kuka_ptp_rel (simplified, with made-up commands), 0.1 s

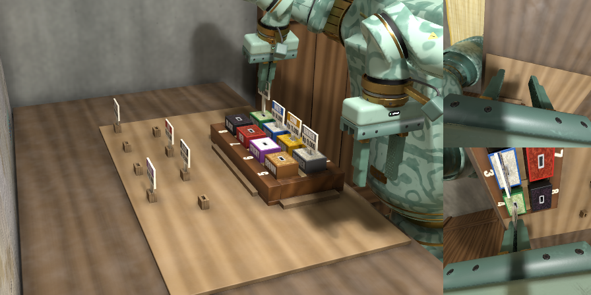R joints 127 41 -93 136 -114 127 -40, 358 -202 152, 0 -26 -97, 100 -1 0, 3. L joints 122 69 -88 133 149 -122 16, 393 265 159, 0 1 -100, 100 -2 0, 45. Torso joints 210. Base. Camera 865 855 541, -32 -85 -42, -93 36 -1

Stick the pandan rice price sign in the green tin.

R: PTP_REL {A1 -0.21, A2 -0.06, A3 -0.02, A4 0.15, A5 -0.11, A6 -0.13, A7 0.28}
R: GRIP(0.0)
